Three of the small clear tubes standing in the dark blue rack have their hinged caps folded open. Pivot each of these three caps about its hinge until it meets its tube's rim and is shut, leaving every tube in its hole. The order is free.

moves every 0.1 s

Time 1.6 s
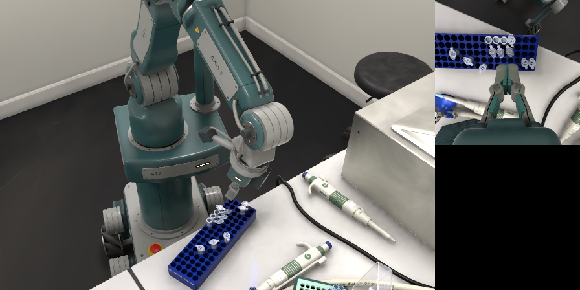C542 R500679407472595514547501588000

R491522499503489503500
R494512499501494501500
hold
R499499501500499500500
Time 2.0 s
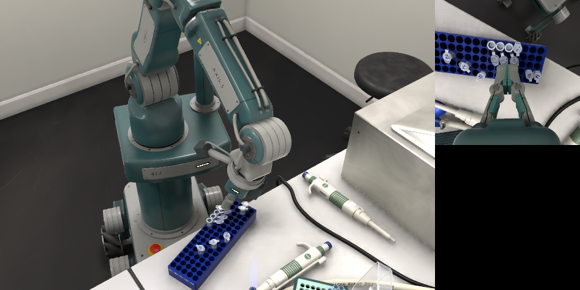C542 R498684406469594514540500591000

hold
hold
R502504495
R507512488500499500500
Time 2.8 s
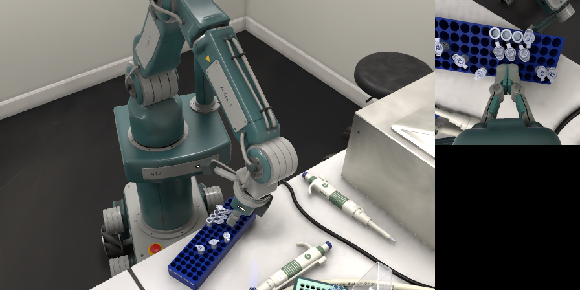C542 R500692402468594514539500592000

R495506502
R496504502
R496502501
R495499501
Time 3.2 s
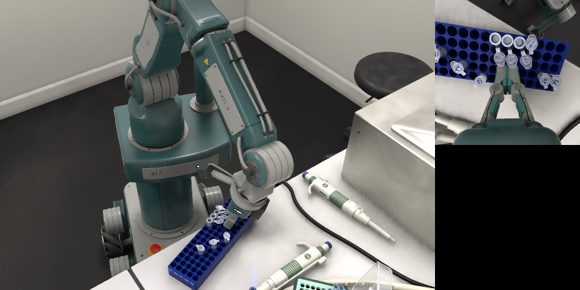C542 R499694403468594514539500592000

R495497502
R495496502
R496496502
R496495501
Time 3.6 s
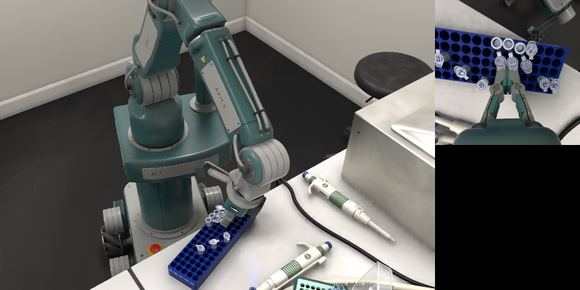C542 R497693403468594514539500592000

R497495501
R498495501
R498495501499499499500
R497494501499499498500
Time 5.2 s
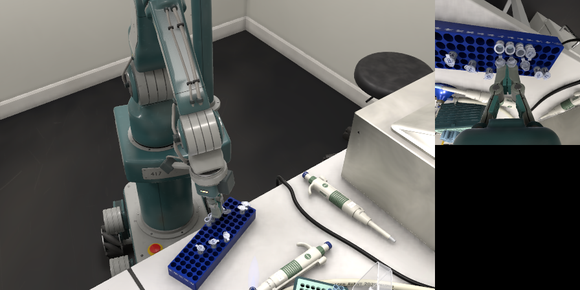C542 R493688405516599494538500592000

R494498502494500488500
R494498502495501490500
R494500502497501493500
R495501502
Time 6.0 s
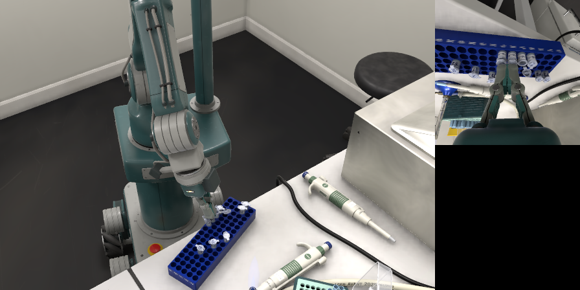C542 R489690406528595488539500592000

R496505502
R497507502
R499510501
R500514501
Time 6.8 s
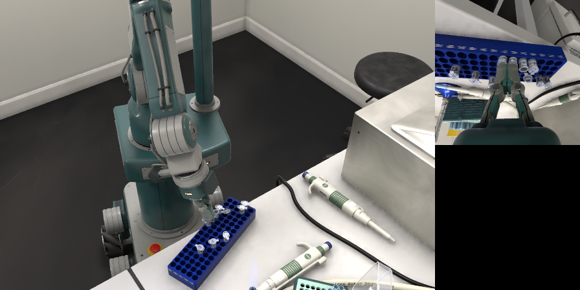C542 R488691406529595488538501592000

R503490501503500504500
R509487499505500510500
R512488500505498514500
R512492501504494515500
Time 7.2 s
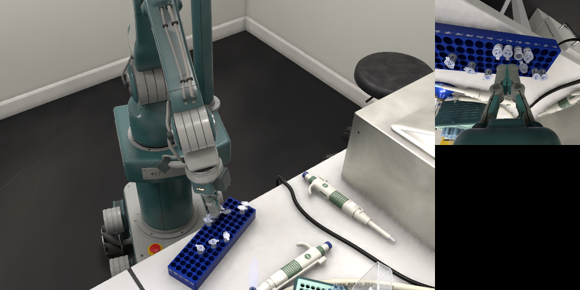C542 R492687406514599494536501593000

R513494502503492514500
R513496502503491514500
R512497502504491514500
R511499502504491514500
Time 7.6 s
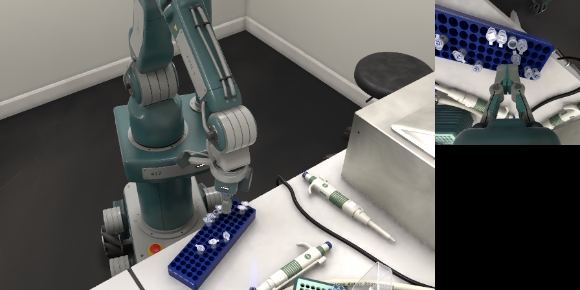C542 R498686406492600499523502597000

R510500503503491513500
R509501503503491513500
R508503503503491513500
R508503502503492514500
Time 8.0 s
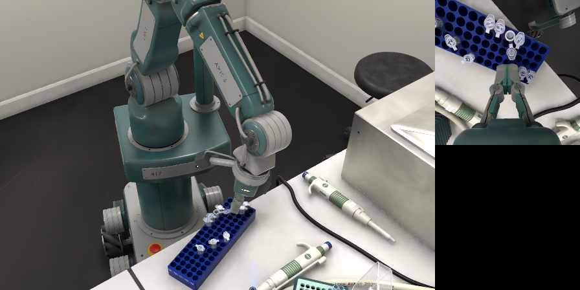C542 R503688407472596501510501600000

R506502502503494510500
hold
hold
R498498501500500500500
hold
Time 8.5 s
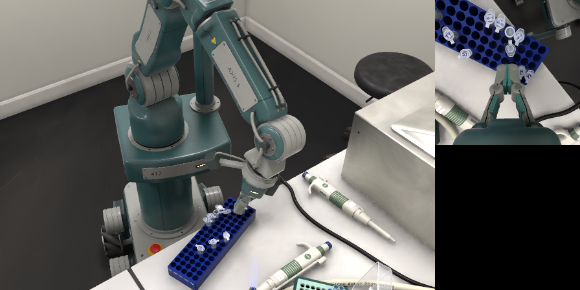C542 R504688408466594502506500600000

R499500501
R498504501
R497509502
R496509501
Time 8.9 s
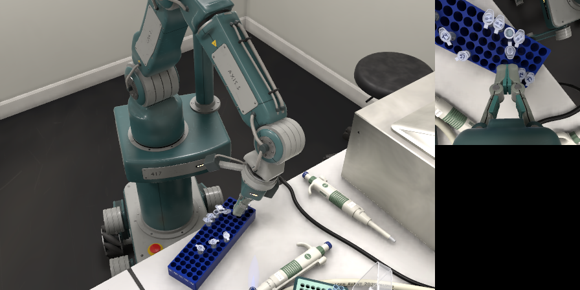C542 R503691408466594502506500600000

R496507501
R495505502
R495503502
R495500502
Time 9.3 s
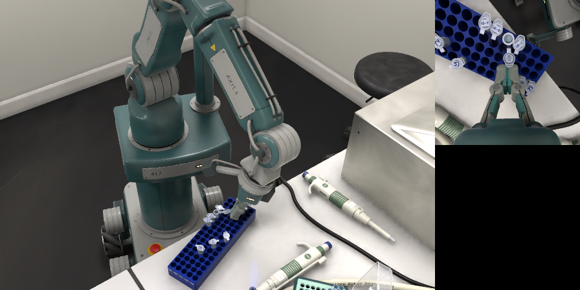C542 R502694408466594502506500600000

R495497502
R495496502
R495496502500499500500
R496495502
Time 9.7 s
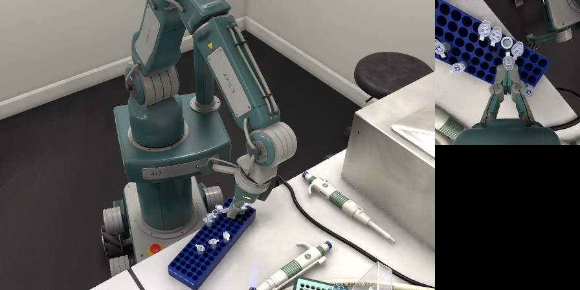C542 R500693409466594502505500600000

R496494502500499500500
R497494502500499499500
R497494502500499497500
R497493502499499496500
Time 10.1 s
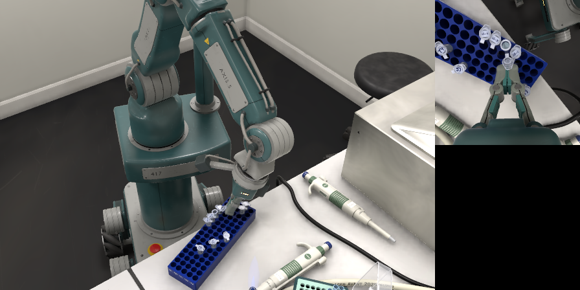C542 R499691410468595502504500600000

R497493501499499494500
R497493501500499493500
R496494501500499492500
R495495501500499487500
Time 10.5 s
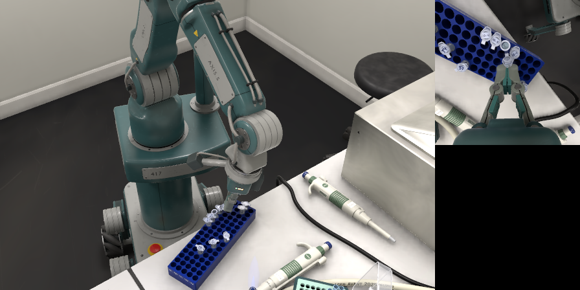C542 R498689410477597500502500600000

R495495501500499483500
R494495502499498482500
R494496501499498482500
R494497501500499482500
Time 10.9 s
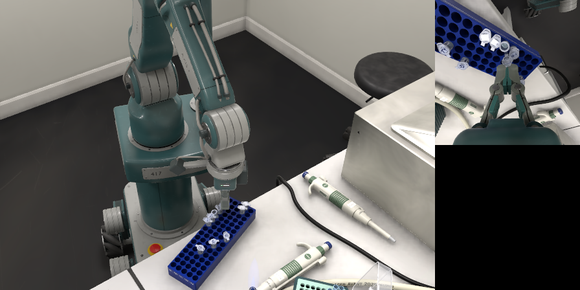C542 R497688410502600500499500600000

R493498501500499482500
R493498501499499484500
R493499500499500487500
R493500501500500490500
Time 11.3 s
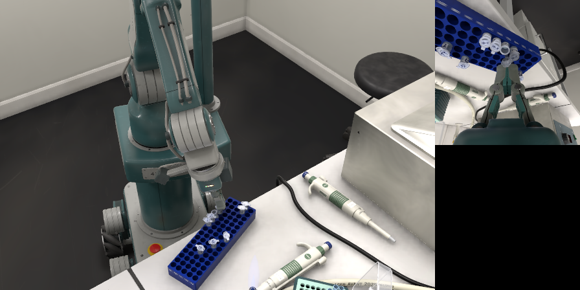C542 R494688410526597500498500600000

R493501501500500494500
R494502502
R495502501
hold
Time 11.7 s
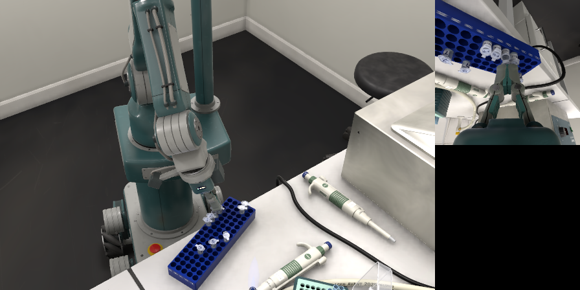C542 R492689410531595500498500600000

hold
hold
hold
R499498501
R498497502
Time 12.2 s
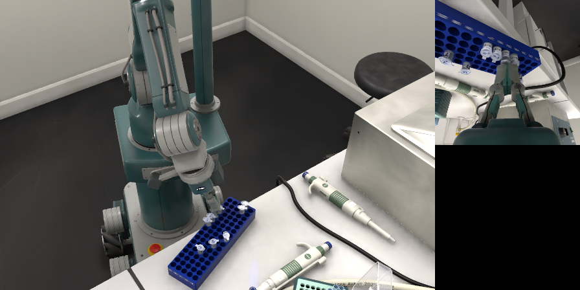C542 R492689410531595500498500600000

hold
hold
hold
R498498498494498500500
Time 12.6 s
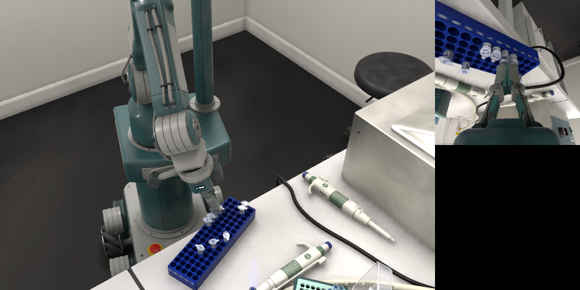C542 R491689410531595499498501600000

R498498497489496499500
R499499498490498499500
R499501500493500500500
R499501501496501500500
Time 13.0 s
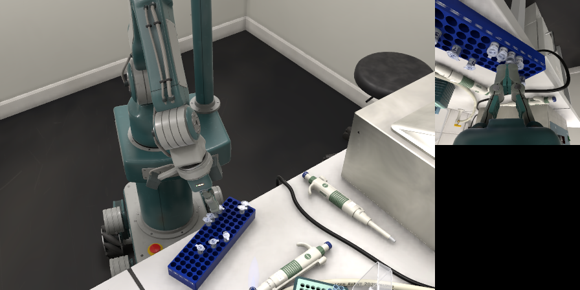C542 R491689409532594488495514599000

R500500502
R500500503
R500500503
R500501502
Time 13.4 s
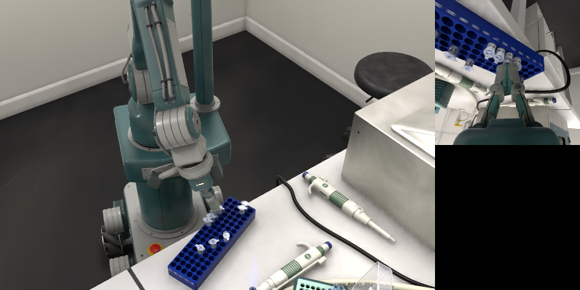C542 R492690410532594487496515599000

R500502501
R500503501
R500505501
R500507500
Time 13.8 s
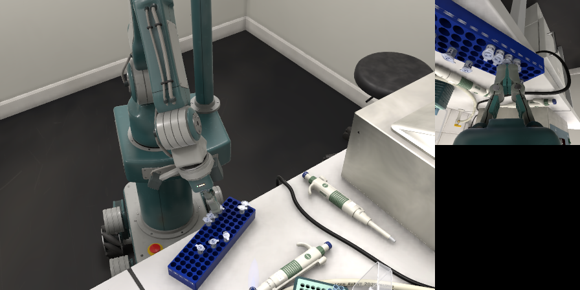C542 R492691410532594487496515599000

R501508500
R501508501
R501506501501501500500
R500498501502507500500
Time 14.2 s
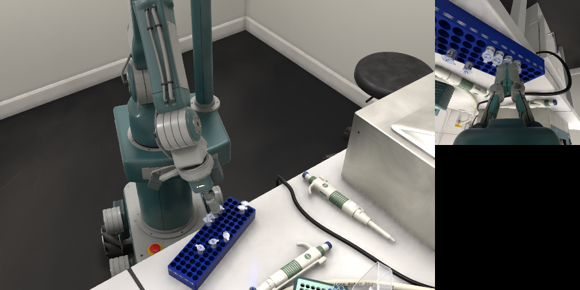C542 R492691410531594487498515599000

R500491500503513500500
R498490500503514500500
R495494500502512499500
R493497500502510499500
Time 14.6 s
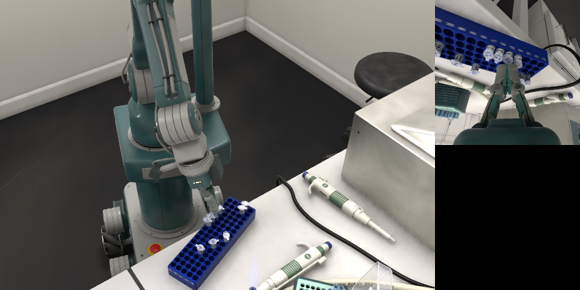C542 R491689410529594485517511598000

R492498500502510500500
R490498501503513500500
R487499502504516499500
R487502502504517498500
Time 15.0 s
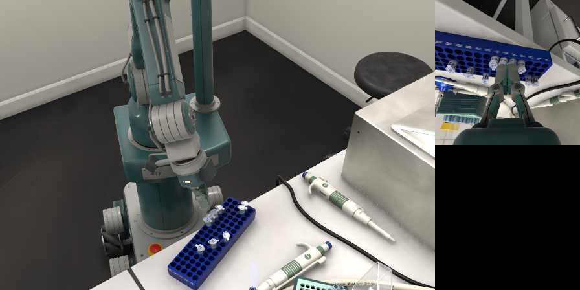C542 R486689410527595484537506593000

R489505501504517498500
R494507500503515498500
R498508500503512499500
R501506499502507499500
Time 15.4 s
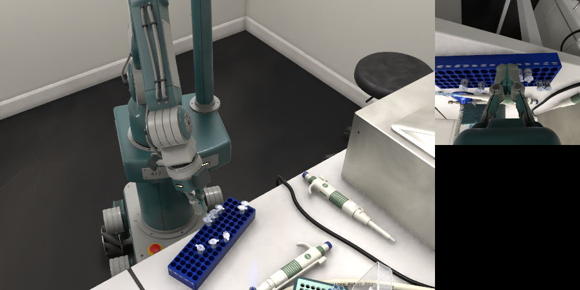C542 R484693410526595483555500584000

R503502498
R503500498
R502499499
R501498499
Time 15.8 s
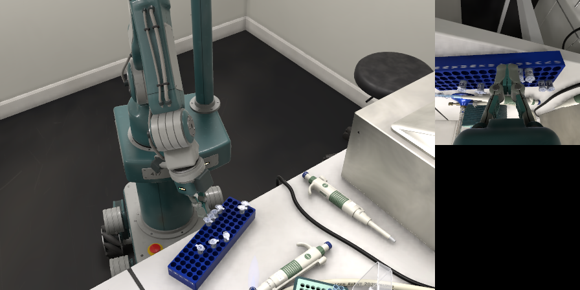C542 R486693409526595483556500583000

hold
hold
hold
R497497502
R495494503500500501500
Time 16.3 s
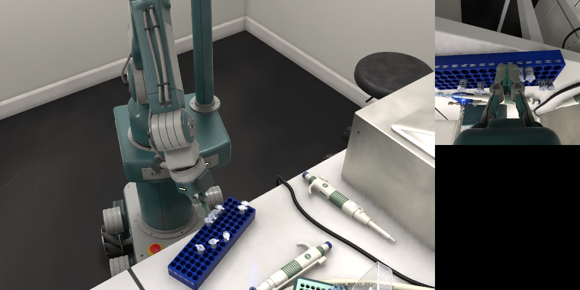C542 R486693409526595483555500583000

R494486504502500504500
R495476504505500507540
R497465502507500510540
R499458500508500511540
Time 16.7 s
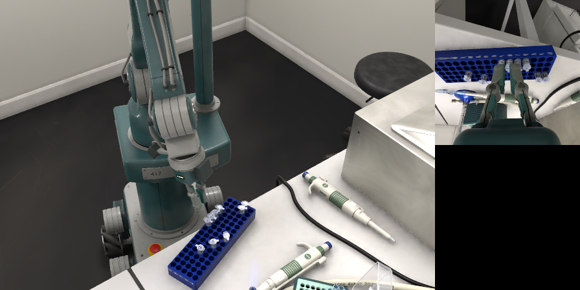C542 R484684410517598489555500583012

R500458499508500511540
R500464500507500510540
R500474500506500508500
R500483500504500505500
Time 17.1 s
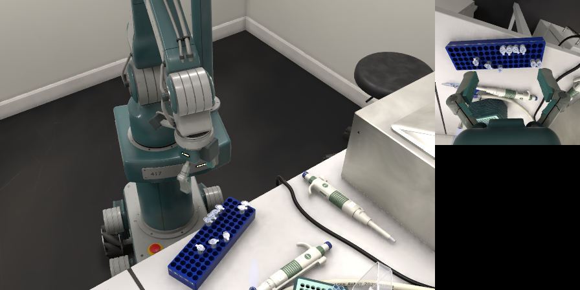C542 R484669410502600498556500583070

R500492501
R499496501
hold
hold
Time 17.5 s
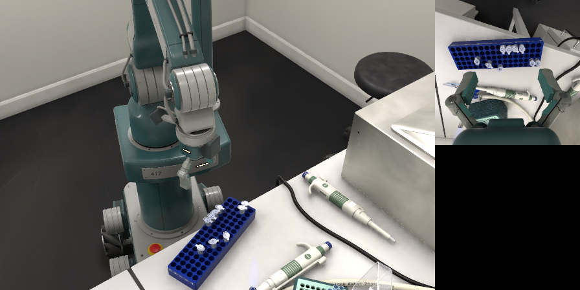C542 R484667410500600500556500583070

hold
hold
hold
hold
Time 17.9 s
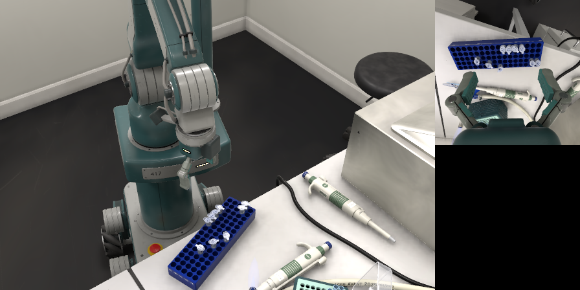C542 R484667410500600500556500583070

hold
hold
hold
hold
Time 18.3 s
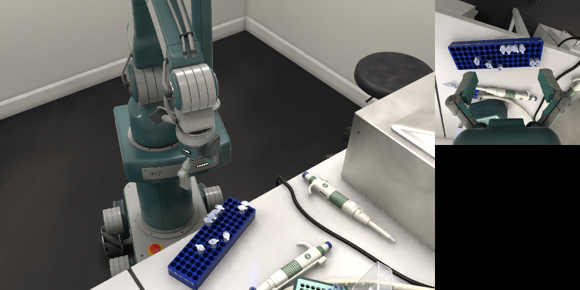C542 R484667410500600500556500583070

done
